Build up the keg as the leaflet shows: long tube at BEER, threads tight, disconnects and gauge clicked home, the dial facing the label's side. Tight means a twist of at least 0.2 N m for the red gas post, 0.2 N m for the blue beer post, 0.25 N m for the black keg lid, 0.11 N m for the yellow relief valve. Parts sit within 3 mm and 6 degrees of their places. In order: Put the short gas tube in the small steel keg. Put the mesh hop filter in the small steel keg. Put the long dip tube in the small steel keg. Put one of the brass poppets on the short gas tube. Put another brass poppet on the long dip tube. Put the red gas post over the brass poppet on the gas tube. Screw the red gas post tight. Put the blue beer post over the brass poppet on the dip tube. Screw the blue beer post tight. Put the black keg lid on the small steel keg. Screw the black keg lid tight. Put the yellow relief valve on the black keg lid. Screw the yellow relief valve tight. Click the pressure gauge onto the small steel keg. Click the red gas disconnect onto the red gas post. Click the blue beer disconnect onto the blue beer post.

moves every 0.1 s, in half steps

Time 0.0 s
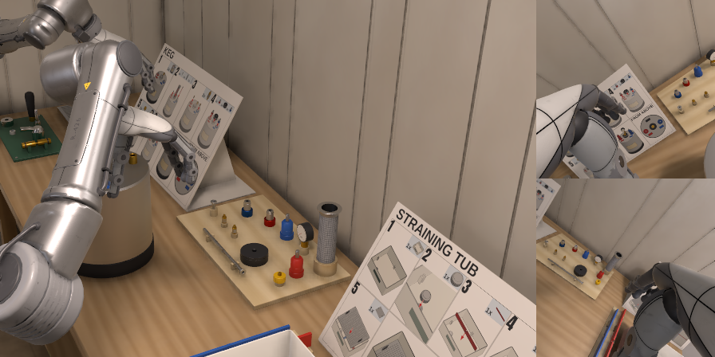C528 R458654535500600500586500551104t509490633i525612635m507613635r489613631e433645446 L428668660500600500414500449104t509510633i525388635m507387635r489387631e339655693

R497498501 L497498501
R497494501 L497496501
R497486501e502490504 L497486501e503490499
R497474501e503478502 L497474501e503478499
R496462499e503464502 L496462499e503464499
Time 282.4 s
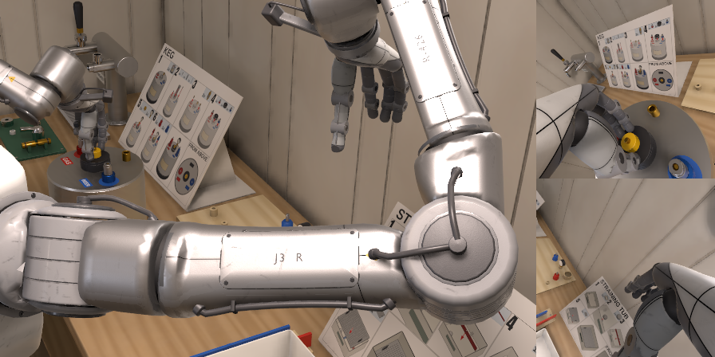C528 R534609494500600500558500581104t509490633i525612635m507613635r489613631e548601404 L419682617501600499502499400030t515473634i525427635m507427635r489456571e333598584

L501496498501384503500
L499498497501384503500e614508521
L499498497499390504500
L501496496499428504500
L501498496499472504500
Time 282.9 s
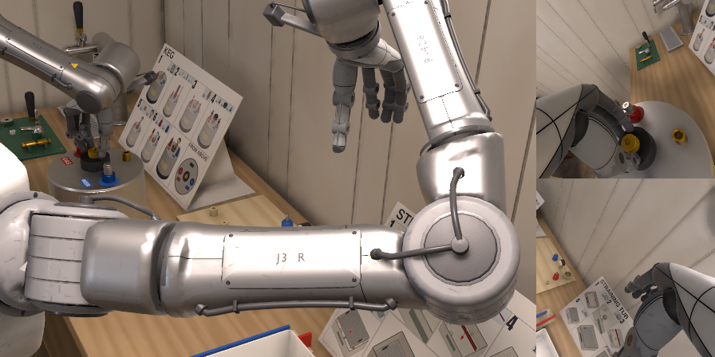C528 R535609494500600500558500581104t509490633i525612635m507613635r489613631e547601403 L420681617501600500576499435030t515473634i525427635m507427635r489456571e355600588

hold
hold
Lt500498500i500501500m500501500
Lt501495500i500505500m500505500
L498500499500502500500t501495500
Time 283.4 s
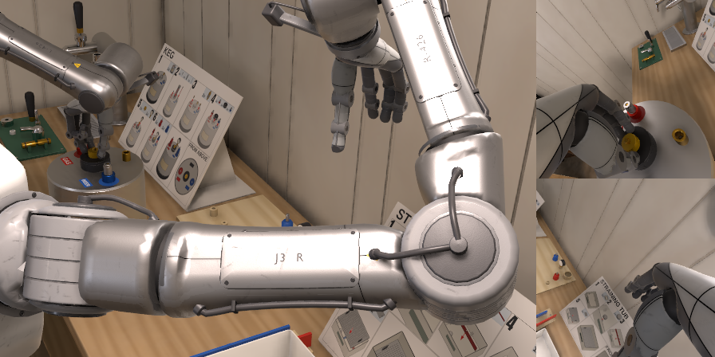C528 R534609494500600500558500581104t509490633i525612635m507613635r489613631e547601403 L420681617500600500576500435024t515470634i525429635m507429635r489456571e357600588

L498498499500504500500t501495500i500505500m500505500
L497498501500506500500t501496500i500505500m500505500
L498498499500512500500t501496500i500505500m500501500
L497500498500528500500t500496499i500502499m500502499
L497500498500550500500t501488496i499504498m500505497r500500497
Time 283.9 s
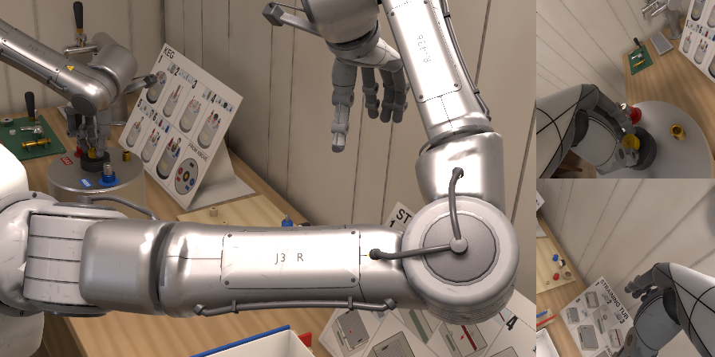C528 R535609494500600500558500581104t509490633i525612635m507613635r489613631e547601403 L420681617499600500565500424018t516467634i526433636m507432636r489456571e354600588

L497500498499578497500t502482494i499507497m499509496e436488491
L497498498499600497500t502481493i499508497m499510496r500500497
L497498498499610497500t502481494i499509498r500500497
L496498499501612498500t501482494r500500497e401496475
L496498499501614498500t501482494i498509497r500500497
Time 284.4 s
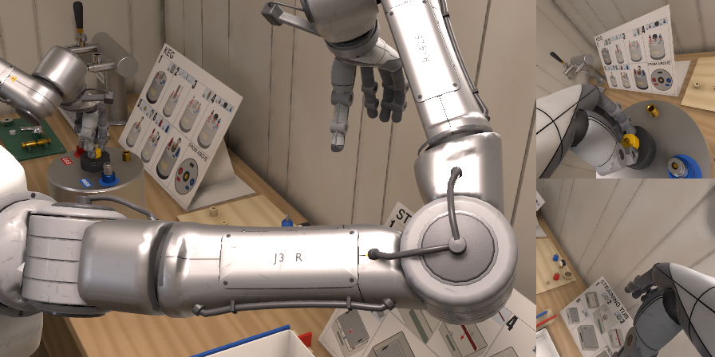C528 R534608494500600500558500581104t509490633i525612635m507613635r489613631e547601403 L420682617499600500479500402015t516465634i526434635m506433635r489456566e333598584

L497498498498616499500t501482494i498508497r500499497
L495498497497614498500t501482494r500499497e441484473
L495498497498610496500t501482494r500499497e477460480
L497498498499588497500t501483494r500499497
L497498498499562497500t501483494
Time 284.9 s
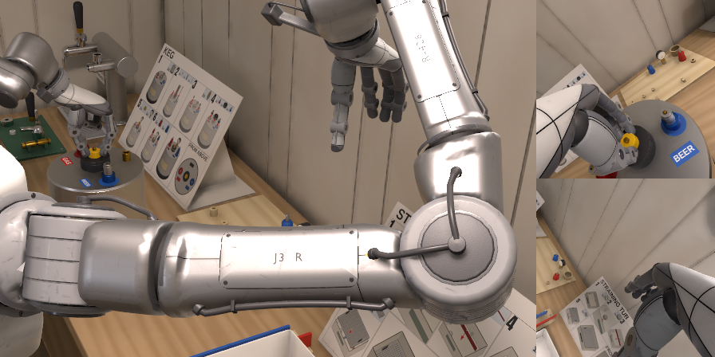C528 R534609494500600500558500581104t509490633i525612635m507613635r489613631e548602403 L419682617499600500412499452015t516464634i525433635m506433635r489455562e323591578

L497498501499550497500t501483494i499510497r500499498
L496498502500546500500t500483494r500499499e532478507
L497498501502550501500t500483494e511522512
L497498501499558502500t500483495
L496498499497566501500t500483494
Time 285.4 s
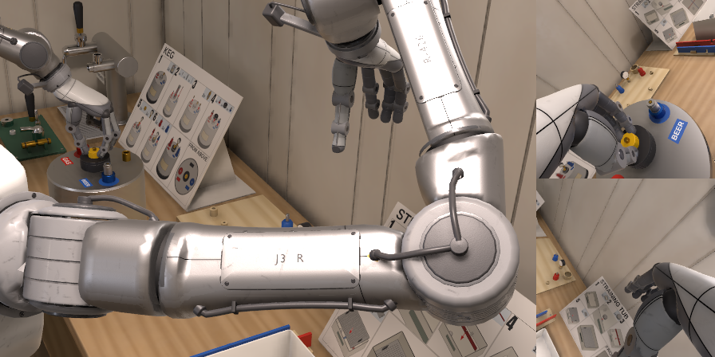C528 R534609494500600500558500581104t509490633i525612635m507613635r489613631e547601403 L419682617499600500400499502015t516464634i526433635m506433635r489454560e326591580

L497498498497576501500t500483495
L497498498500592500500t500483494
L497498498500606500500t500483494
L498498499499612502500t500483494e600552534
L498498499498612503500t500483494
